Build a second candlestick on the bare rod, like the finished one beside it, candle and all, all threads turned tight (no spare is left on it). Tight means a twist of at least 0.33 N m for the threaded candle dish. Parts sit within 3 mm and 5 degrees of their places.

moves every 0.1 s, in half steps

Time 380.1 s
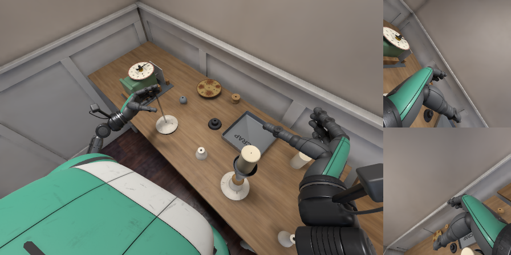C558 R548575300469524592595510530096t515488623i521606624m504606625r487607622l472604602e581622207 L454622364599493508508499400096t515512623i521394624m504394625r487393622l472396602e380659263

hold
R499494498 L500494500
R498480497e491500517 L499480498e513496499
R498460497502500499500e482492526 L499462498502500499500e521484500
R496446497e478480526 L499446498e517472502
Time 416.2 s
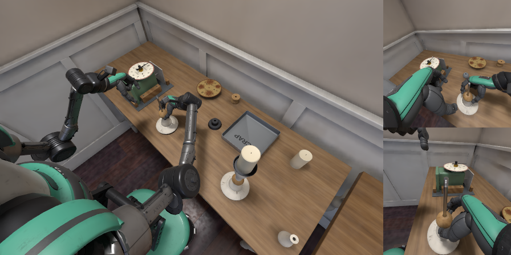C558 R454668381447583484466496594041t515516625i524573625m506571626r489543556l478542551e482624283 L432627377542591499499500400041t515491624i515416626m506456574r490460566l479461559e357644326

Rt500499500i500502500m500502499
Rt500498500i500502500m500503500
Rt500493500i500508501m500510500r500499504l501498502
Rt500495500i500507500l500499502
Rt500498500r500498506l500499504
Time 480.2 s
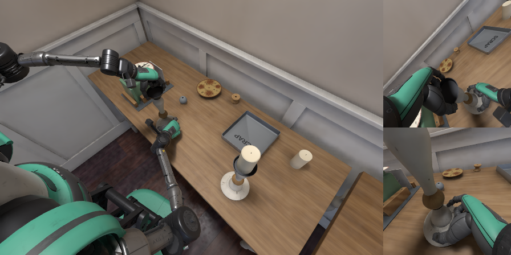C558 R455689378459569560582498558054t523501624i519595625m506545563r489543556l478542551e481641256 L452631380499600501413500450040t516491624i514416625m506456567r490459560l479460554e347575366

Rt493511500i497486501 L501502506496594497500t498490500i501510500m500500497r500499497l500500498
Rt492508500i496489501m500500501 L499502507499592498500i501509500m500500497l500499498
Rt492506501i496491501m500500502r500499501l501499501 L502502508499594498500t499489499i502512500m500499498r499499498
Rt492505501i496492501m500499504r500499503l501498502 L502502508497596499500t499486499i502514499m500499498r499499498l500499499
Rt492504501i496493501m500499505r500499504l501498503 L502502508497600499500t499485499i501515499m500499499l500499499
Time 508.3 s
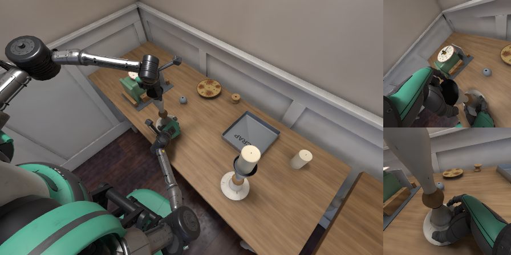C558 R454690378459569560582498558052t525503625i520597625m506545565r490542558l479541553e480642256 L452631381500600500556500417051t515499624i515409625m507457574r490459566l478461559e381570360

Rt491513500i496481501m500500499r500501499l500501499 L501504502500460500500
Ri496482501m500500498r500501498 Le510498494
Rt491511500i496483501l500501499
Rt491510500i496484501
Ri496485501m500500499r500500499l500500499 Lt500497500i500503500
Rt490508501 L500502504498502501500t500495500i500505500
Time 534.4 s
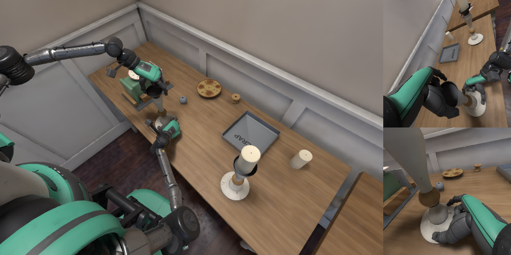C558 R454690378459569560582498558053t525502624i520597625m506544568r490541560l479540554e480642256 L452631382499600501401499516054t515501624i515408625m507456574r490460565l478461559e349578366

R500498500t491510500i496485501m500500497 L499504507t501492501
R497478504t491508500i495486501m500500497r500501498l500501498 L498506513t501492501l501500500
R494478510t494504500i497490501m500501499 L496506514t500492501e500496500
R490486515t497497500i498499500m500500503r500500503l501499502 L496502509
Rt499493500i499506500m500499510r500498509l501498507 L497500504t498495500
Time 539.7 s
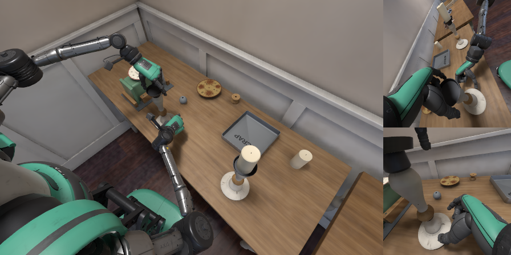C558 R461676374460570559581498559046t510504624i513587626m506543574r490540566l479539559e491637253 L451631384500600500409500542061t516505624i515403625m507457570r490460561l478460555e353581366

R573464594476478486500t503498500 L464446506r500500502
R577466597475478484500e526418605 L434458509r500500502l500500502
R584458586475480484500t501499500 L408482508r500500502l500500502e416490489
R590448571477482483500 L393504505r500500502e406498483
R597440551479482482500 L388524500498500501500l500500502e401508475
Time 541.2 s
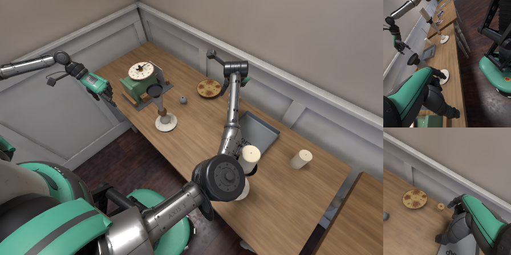C558 R533634384477596515565504576053t515500625i515593626m506543574r490540566l479539559e508596276 L390644383500600501409499542061t515505624i515402625m507457574r490460566l479461559e304582347

R585462418501512497500e544486430 L496504500
R585468414502514499500e541486425 L500500500
R581474411503514501500
R580480410504516503500
R581488407505518502500
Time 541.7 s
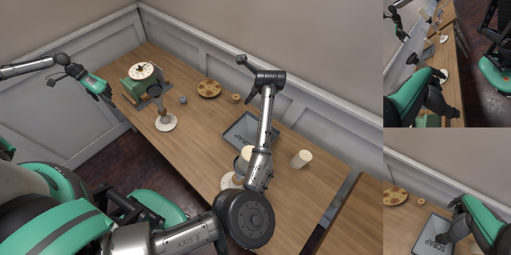C558 R554626362479596519573502568053t515500625i515593626m506543574r490540566l479539559e518594257 L389644383499600500409499542061t515505624i515402625m507457574r490460566l479461559e303583347

R580498405505520502500
R579506403506522503500
R578516406508524502500
R578526406509526504500e505494426
R576538410509526504500
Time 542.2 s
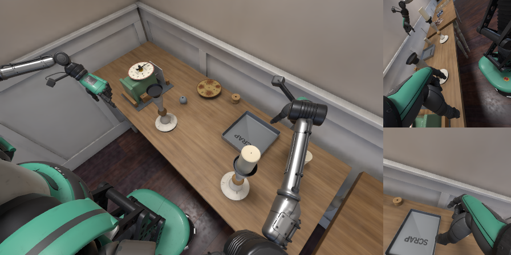C558 R574628339482594530586500552053t515500625i515593626m506543574r490540566l479539559e521593237 L389644383499600500409499542061t515505624i515402625m507457574r490460566l479461559e303583347

R574546411509528504500
R571558417511530503500
R571566422512530505500
R567576426512530505500
R562580434509530504500
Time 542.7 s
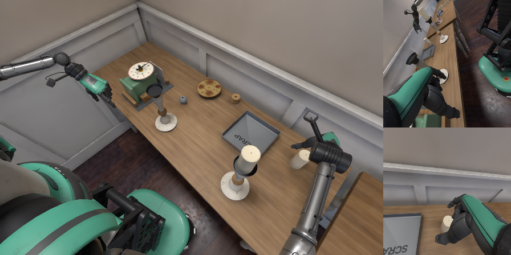C558 R593643318488590543596500528053t515500625i515593626m506543574r490540566l479539559e519595226 L389644383499600501409499542061t515505624i515402625m507457574r490460566l479461559e303583347

R556582444508528502500
R546574456508524502500
R533558468505518502500
R521538479504512500500
R510518490502506499500
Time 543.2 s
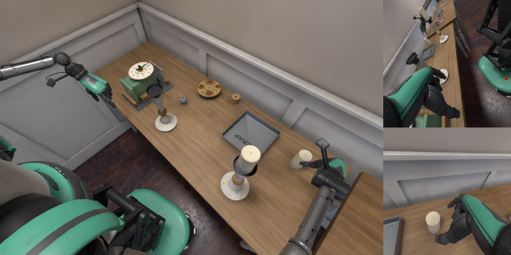C558 R604659308495587550599500510053t515500625i515593626m506543574r490540566l479539559e518600227 L389644383499600501409499542061t515505624i515402625m507457574r490460566l479461559e303583347

hold
hold
hold
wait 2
L499498498
L497496495
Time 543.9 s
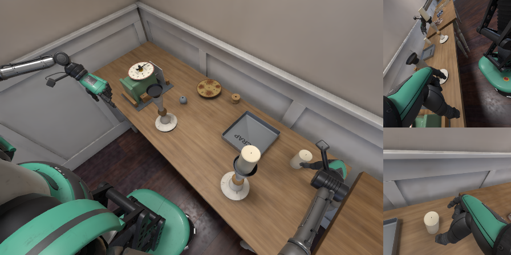C558 R604660307495587550600500509053t515500625i515593626m506543574r490540566l479539559e518601228 L389644383499600500409499542061t515505624i515402625m507457574r490460566l479461559e303583347

hold
L499498498
hold
hold
R500518521t500502500i500498500
R502536540t500504500i500497500
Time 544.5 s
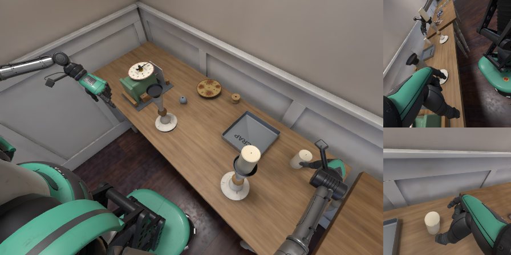C558 R604662310495586550600500509051t515501625i515592626m506543574r490540566l479539559e518601229 L389644382499600501409499542061t515505624i515402625m507457574r490460566l479461559e303582346

R500546553i500497500
R501546547t500503500i500497500
R500540537t500503500i500497500
R499530523t500503500i500497500
R499516510
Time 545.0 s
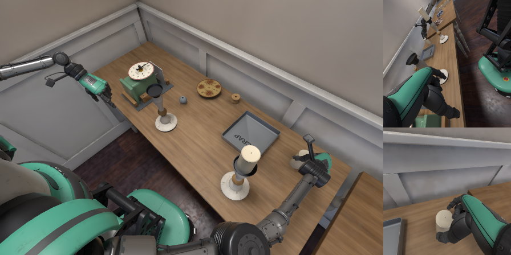C558 R604672319495587550600500509044t515506625i515587626m506543574r490540566l479539559e516608245 L389644383499600500409499542061t515505624i515402625m507457574r490460566l479461559e303582346

Rt500511500i501489500m500500498r500500498l500501498
Rt500501500i500499500m500500501r499500500l501500500
R500500500t500509499i500491499m500500499r500500499l500500499
Rt500495500i500505500m500500501r500500501l500500501
Rl500500501
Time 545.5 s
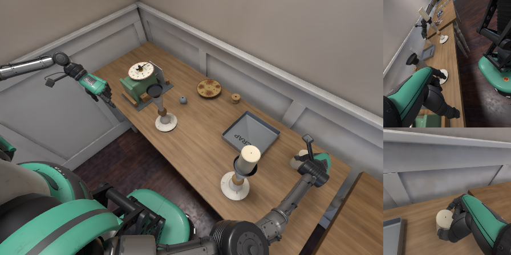C558 R604673319495587550600500509037t515511625i515583626m506543574r490540566l479539559e515608246 L389644383499600500409499542061t515505624i515402625m507457574r490460566l479461559e303582346

Rt500494500i500506500
Rt500504500i500496500
R499498498t500504500i500497500
Rt500504500i500496500
R498498497t500504500i500496500
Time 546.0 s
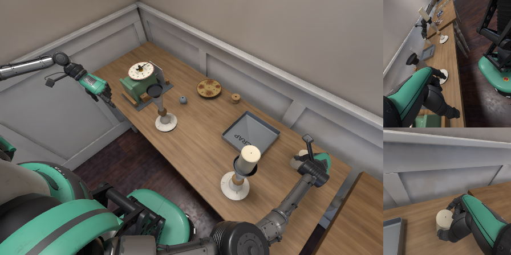C558 R604672319495587550600500509035t515512625i515582626m506543574r490540566l479539560e515608245 L389644383499600500409499542061t515505624i515402625m507457574r490460566l479461559e303582346

Ri500496500
R499498498t500503500i500495500
Rt500503500i500495500
Rt500504500i500499500
Ri500496499
Rt501511498i501488498m500500498r500501498l500500498
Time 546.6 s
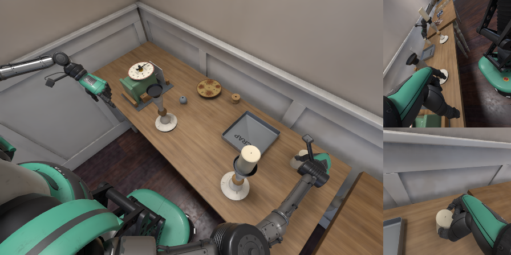C558 R604672319495587550600500509029t515516625i515577625m506543574r490540566l479539560e516608245 L389644383499600500409499542061t515505624i515402625m507457574r490460566l479461559e303582346

Rt501518497i502480496m500500497r500500497l501500497
Rt501520496i502479496m500500497r500500497
Rt501521496i502478495m500500497r500500497l501501497
Rm500500497r500500497
Rm500500497r500500497l500500498
Rm500500497r500500497l500500498
hold
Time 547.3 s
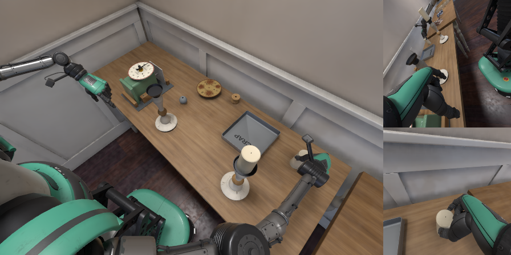C558 R604672319495587550600500509027t515517625i514575625m507544567r490540560l479540554e515608245 L389644383499600500409499542061t515505624i515402625m507457574r490460566l479461559e303582346

Rm500500497r500501497l500501498
R500494500
R500472500
R497446502500498500500m500501498r499501499l500501499e514472467
R483428507500492500500
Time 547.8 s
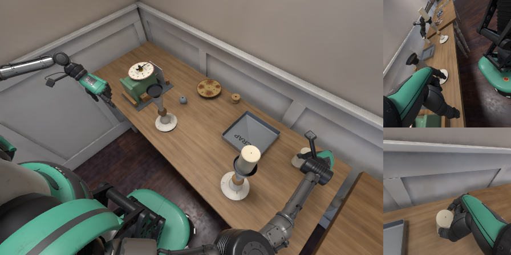C558 R604665319495587550599500510028t515517625i514575625m507544564r490541557l478541552e517606241 L389644383499600500409499542061t515505624i515402625m507457574r490460566l479461559e303583346

R467422514500486500500
R446418526500476500500m500501499r500501499
R431416536500470500500
R422418545501468502500
R420422549501470502500
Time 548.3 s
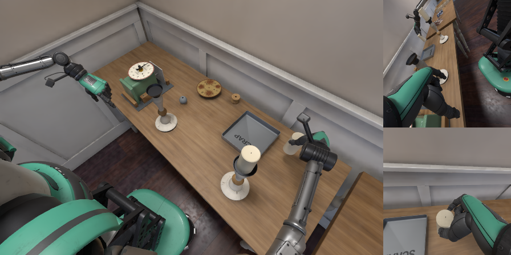C558 R588646328484587547595500531028t514517625i514575625m506545562r490542556l478542551e519598231 L389644383499600500409499542061t515505624i515402625m507457574r490460566l479461559e303583346

R415428554501470502500
R414432555500470500500
R411440558501470502500
R409444559501472502500e503488514
R408446560501472502500
